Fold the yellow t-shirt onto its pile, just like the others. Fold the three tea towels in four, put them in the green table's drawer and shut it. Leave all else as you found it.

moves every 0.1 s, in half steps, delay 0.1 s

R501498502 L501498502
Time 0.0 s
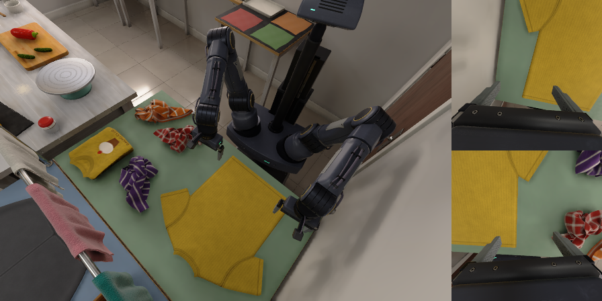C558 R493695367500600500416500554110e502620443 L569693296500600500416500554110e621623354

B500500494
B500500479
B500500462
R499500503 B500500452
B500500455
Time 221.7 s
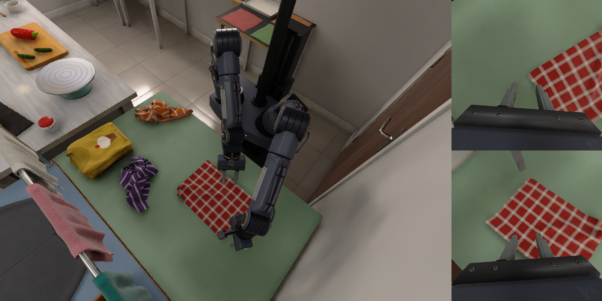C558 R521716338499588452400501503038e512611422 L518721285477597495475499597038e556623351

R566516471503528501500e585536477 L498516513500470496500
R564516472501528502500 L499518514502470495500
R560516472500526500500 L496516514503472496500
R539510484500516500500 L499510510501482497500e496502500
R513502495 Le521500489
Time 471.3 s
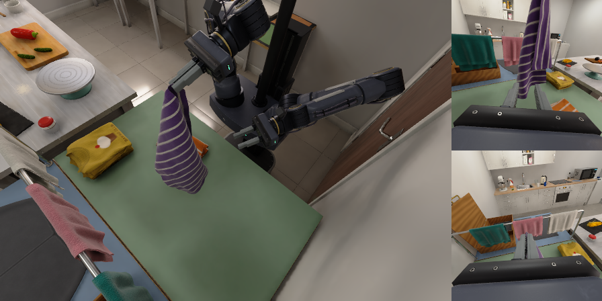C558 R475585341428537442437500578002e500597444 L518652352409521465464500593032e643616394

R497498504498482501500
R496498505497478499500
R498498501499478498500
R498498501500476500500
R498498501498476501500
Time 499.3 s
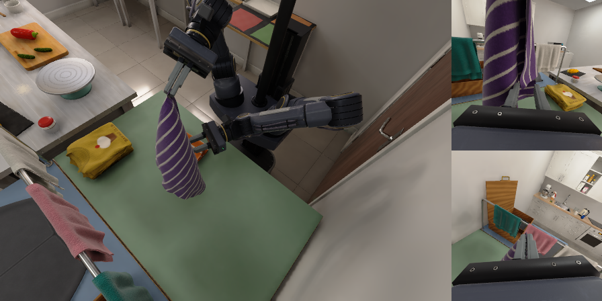C558 R473586338460534415412458524002e484595460 L474659347409511459459500591029e592611357

hold
hold
hold
hold
hold
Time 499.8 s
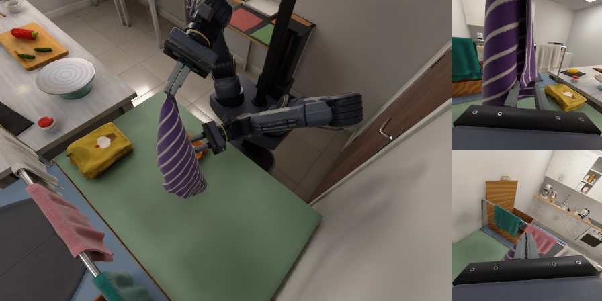C558 R472586338460534415412458524002e484595460 L474659347409511459459500591029e592611357

hold
hold
hold
hold
hold
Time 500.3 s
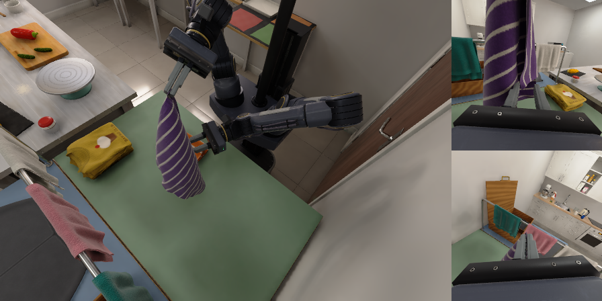C558 R472586338460534415412458524002e484595460 L474659347409511459459500591029e592611357

hold
hold
hold
hold
hold
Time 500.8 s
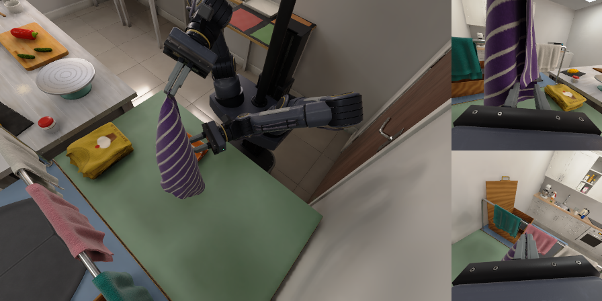C558 R472586338460534415412458524002e484595460 L474659347409511459459500591029e592611357

hold
hold
hold
hold
hold
hold
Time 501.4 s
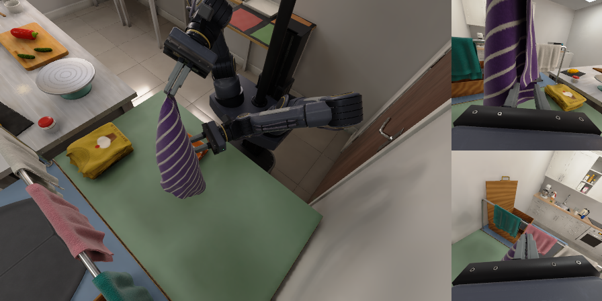C558 R472586338460534415412458524002e484595460 L474659347409511459459500591029e592611357

hold
hold
hold
L496500500
L489500497
L486500496
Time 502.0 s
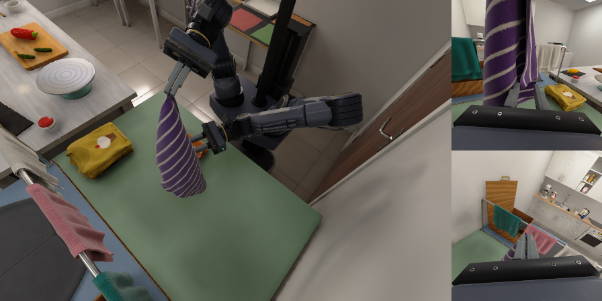C558 R473586338460534415412458524002e484595460 L473659347409511459459500591029e591611356

L487500498
L488500499
L487500500
L487500500
L488500499
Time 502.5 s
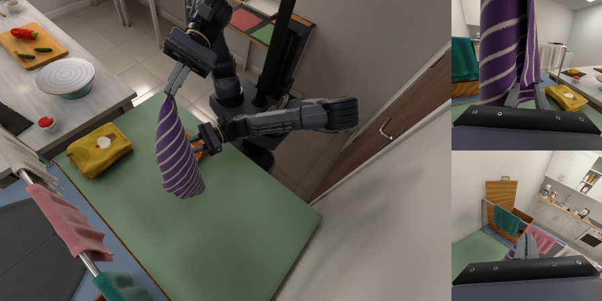C558 R473586338460534415412458524002e484595460 L470659346409511459459500591029e588613354

hold
hold
hold
hold
hold
